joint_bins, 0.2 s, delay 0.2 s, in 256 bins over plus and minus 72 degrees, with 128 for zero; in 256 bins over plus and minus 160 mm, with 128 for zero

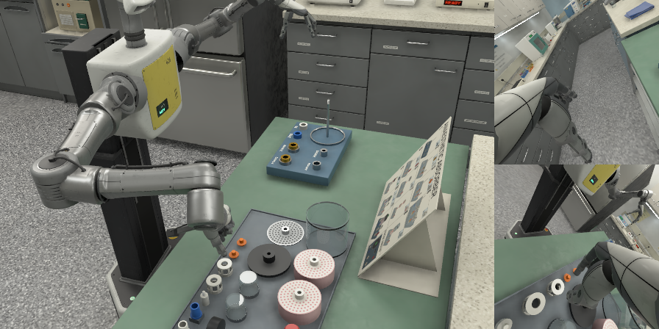R joints 32 89 -29 96 130 -87 -100, 496 -489 109, 15 8 -99, -37 93 2, 20, tips 14 25 134, 17 76 136, 7 46 79, -11 43 71. L joints -6 80 37 132 73 -98 50, 443 539 275, 0 0 -100, -93 -36 1, 104, tips 9 10 133, 25 -112 135, 7 -113 135, -11 -113 131. Torso joints 699. Base. Camera 888 -1304 954, -29 77 -56, 95 31 -7

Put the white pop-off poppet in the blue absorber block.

129 126 128 116 124 119 115 49 128 128 128 128 128 128 128 128 128 128 128 128 128 128 128 128 128 128 128 255 128 128 128 128 128 128 128 128 128 128 128 128 129 128 128 128
